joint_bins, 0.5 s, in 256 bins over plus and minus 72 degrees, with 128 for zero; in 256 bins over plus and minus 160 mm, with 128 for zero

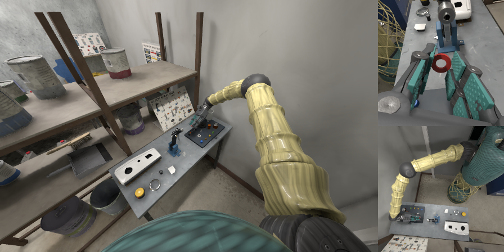R joints 103 30 22 59 12 -87 69, 819 -301 151, -40 75 -52, 90 23 -37, 26. Torso joints 761. Base. Head -19 42. Camera 130 -29 800, 70 -24 -67, -32 -95 0

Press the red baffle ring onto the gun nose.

108 127 146 117 150 100 125 0 128 128 128 128 128 128
